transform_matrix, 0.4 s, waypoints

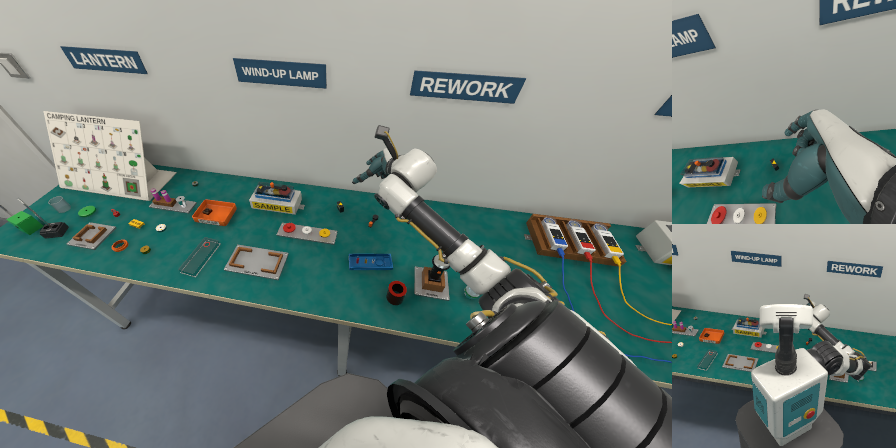R 547 -467 282, 64 35 -68, 48 -88 0, 54, tips 15 0 125, 15 94 125, 6 43 74, -10 41 66, -22 39 60. Base. Head -34 47. Camera 58 -48 758, 56 -37 -74, -55 -83 0
matrix: 0.596 0.484 0.640 0.547 0.333 -0.875 0.351 -0.467 0.730 0.004 -0.683 0.282; gripper: 0.054; thumb: 0.015 0.000 0.125; index: 0.015 0.094 0.125; middle: 0.006 0.043 0.074; ring: -0.010 0.041 0.066; little: -0.022 0.039 0.060
base: 0.000 0.000 0.000
head: -0.587 0.829

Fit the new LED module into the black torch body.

matrix: 0.596 0.484 0.641 0.545 0.332 -0.875 0.352 -0.470 0.731 0.003 -0.682 0.282; thumb: 0.015 -0.001 0.124; middle: 0.006 0.043 0.075; little: -0.021 0.039 0.060
base: -0.061 -0.053 -0.018
